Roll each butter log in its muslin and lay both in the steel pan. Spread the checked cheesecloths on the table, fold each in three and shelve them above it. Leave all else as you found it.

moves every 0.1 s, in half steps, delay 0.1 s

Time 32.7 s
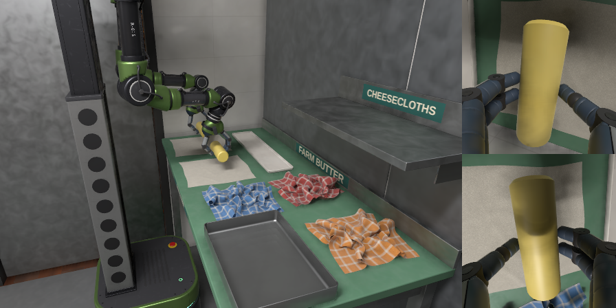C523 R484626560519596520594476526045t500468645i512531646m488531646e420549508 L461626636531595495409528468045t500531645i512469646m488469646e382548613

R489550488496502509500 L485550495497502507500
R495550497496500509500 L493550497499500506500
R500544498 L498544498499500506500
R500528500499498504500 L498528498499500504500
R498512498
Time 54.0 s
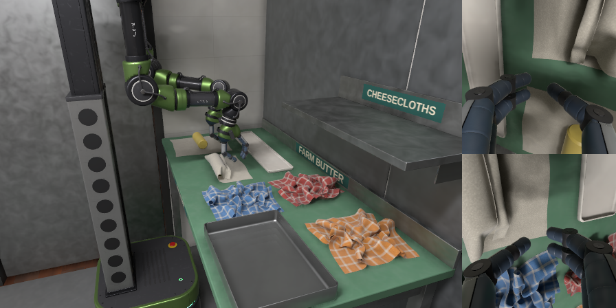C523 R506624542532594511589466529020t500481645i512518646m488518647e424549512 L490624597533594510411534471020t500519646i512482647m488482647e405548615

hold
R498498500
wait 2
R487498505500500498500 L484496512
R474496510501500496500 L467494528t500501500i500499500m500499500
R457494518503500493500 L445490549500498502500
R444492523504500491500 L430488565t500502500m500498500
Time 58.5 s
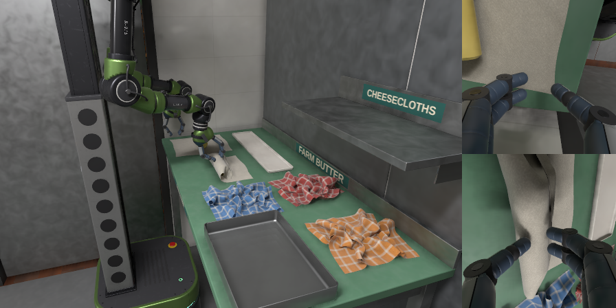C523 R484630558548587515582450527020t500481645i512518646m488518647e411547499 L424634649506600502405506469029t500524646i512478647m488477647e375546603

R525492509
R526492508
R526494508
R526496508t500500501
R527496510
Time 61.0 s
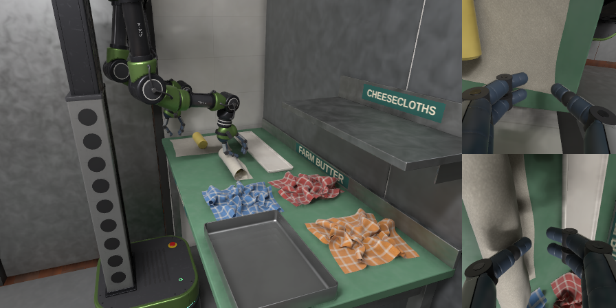C523 R508630566547587515582450527018t500482645i512518646m488518646e429549514 L424634649506600502405506469029t500524646i512478647m488477647e375546603

R498484498
R491474496
R480466494
R465468489t500503499
R453476484t500506499
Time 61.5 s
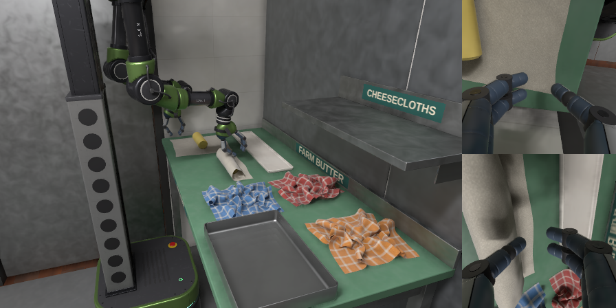C523 R506626566547587515582450527026t500474647i512518646m488518647e427549513 L424634649506600502405506469029t500524646i512478647m488477647e375546603

R447494481
R449506481
R456514485
R467516489
R480512492
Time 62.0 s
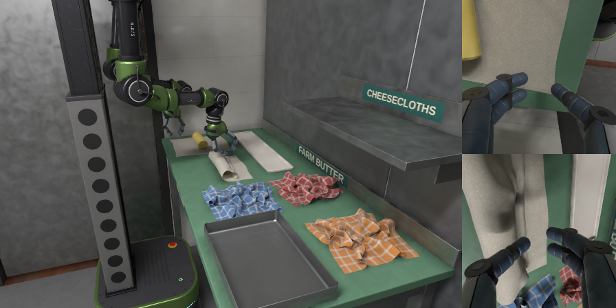C523 R496626562548587515582450527020t500480646i512518646m488518646e419548507 L424634649506600502405506469029t500524646i512478647m488477647e375546603

hold
R496502499
hold
hold
hold
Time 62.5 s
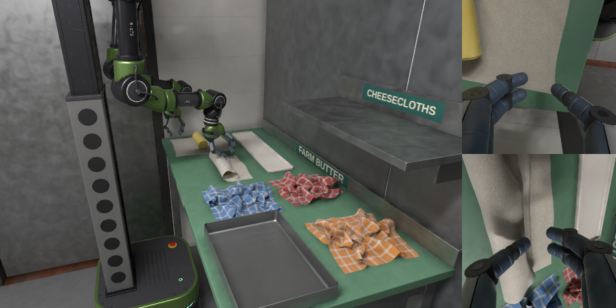C523 R494627562548587515582450527020t500480646i512518646m488518647e417548505 L424634649506600502405506469029t500524646i512478647m488477647e375546603

hold
hold
hold
hold
R491500498499500504500i500501500m500501500
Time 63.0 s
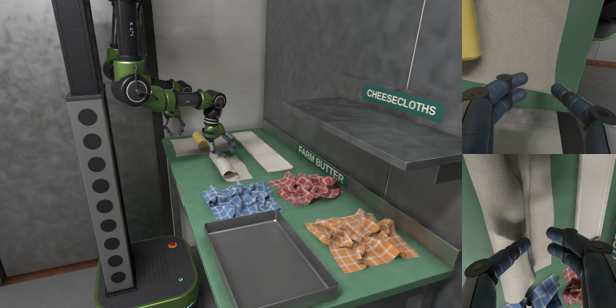C523 R494627562548587515582450527020t500480646i512518646m488518646e417548505 L424634649506600502405506469029t500524646i512478647m488477647e375546603

R483500496498500509500t500499499i500502500m500502500
R474500492497502513500
R469500489495502515500t500497500i500503500m500503500
R467504489494502520500t500498500
R469506491495502522500t500497500i500503500m500503500
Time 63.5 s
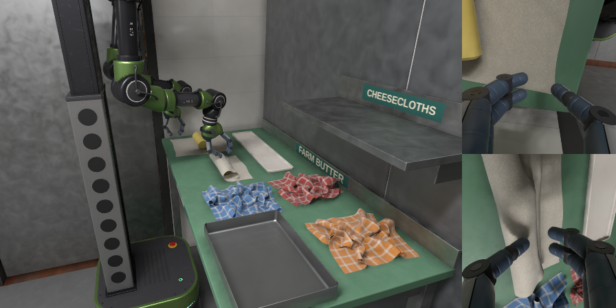C523 R490627561541590513586457527024t500479645i512520646m488520647e417548505 L424634649506600502405506469029t500524646i512478647m488477647e375546603

R476508493495504522500
R482508494494504520500t500498500m500502500
R489510498494502518500i500501500
R495512497495502513500
R498514498
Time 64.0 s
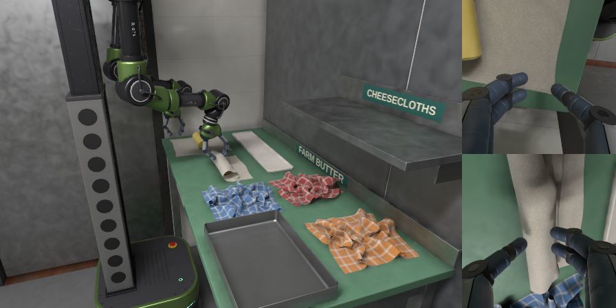C523 R485630559527596508592471527029t500476645i512523647m488523647e420549508 L424634649506600502405506469029t500524646i512478647m488477647e375546603

R498516498499500504500
R489510496
R480504494
R474500492
R471498490
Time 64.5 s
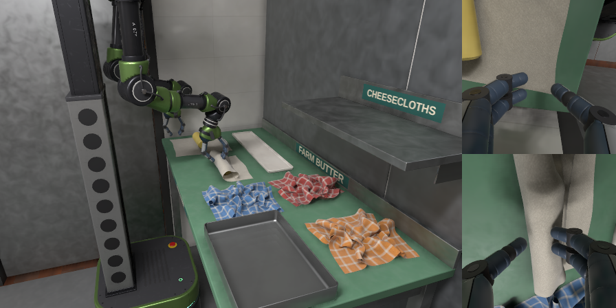C523 R484632559525597507593474527030t500476645i512523647m488523647e421549509 L424634649506600502405506469029t500524646i512478647m488477647e375546603

R471500490
R473502490
R474502492
R474504492
R473504490m500499500
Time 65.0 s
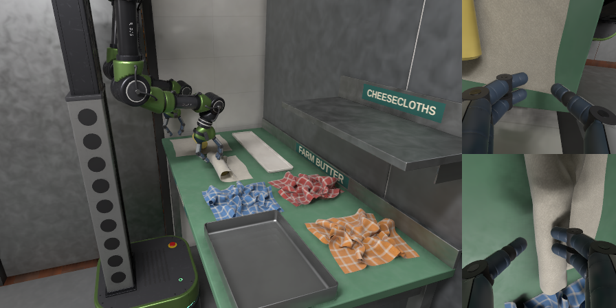C523 R478632557525597507593474527030t500476645i512523647m488523647e417548505 L424634649506600502405506469029t500524646i512478647m488477647e375546603

R473506490
R475506489
R474506492
R475506491
R476506493
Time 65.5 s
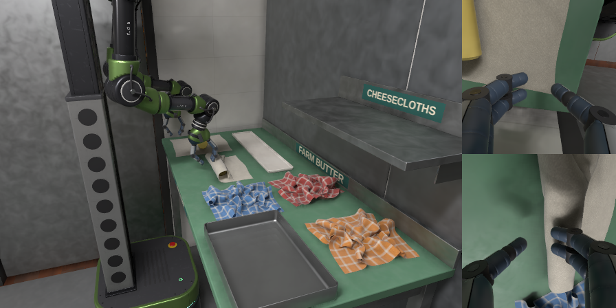C523 R472633555525597507593474527029t500476645i512523646m488522646e414548502 L424634649506600502405506469029t500524646i512478647m488477647e375546603

R475508491
R476508493
R485506495m500501500
hold
hold
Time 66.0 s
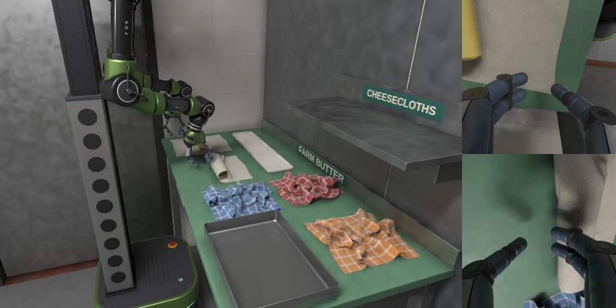C523 R468635554525597507593474527030t500476645i512523646m488523646e412547499 L424634649506600502405506469029t500524646i512478647m488477647e375546603

R498500498
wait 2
R502492500t500498500i500501500m500501500
R504482501498500502500t500495500i500504500m500504500
R511470502499500504500
R515464505497500507500i500504500m500504500
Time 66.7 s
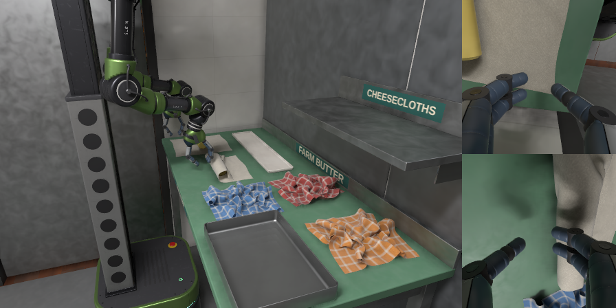C523 R468633554524597507593475527035t500473645i512525647m488525647e411547499 L424634649506600502405506469029t500524646i512478647m488477647e375546603

R520470506498500509500t500496500i500505500m500505500
R522480505
R522490507499500504500t500495500i500506500m500505500
R522494507499500504500i500504500
R525496509t500494500i500506500m500506500
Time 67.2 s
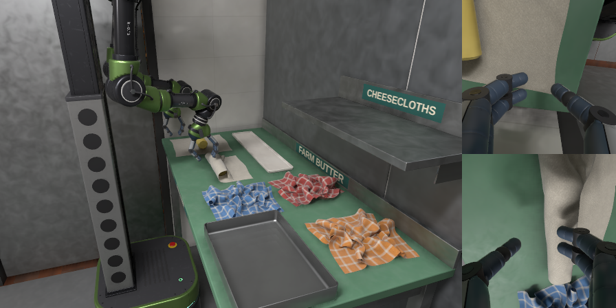C523 R473628555520598506594480527047t500467645i512532647m488532647e414548502 L424634649506600502405506469029t500524646i512478647m488477647e375546603

R526496506499500504500t500496500i500504500m500504500
R526496508t500494500i500506500m500507500
R526498508498500502500t500496500i500504500m500504500
R526498508498500502500t500493500i500507500m500507500
R526498508498500502500t500496500i500504500m500503500
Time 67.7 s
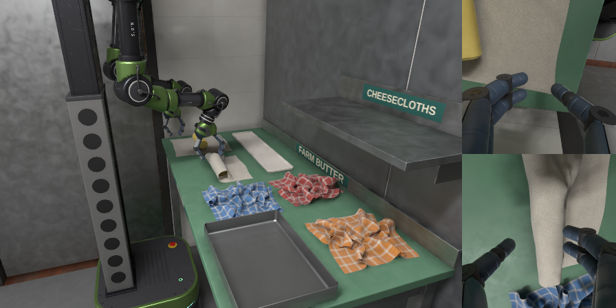C523 R478628557517598505594482528061t500460645i512538647m488539647e419548507 L424634649506600502405506469029t500524646i512478647m488477647e375546603

R524498507499500504500t500494500i500506500m500506500
R525500509499500504500m500504500
R522514507498500509500t500495500i500505500m500506500
R524526507496500511500i500504500
R517540504495500513500t500497500i500504500m500504500
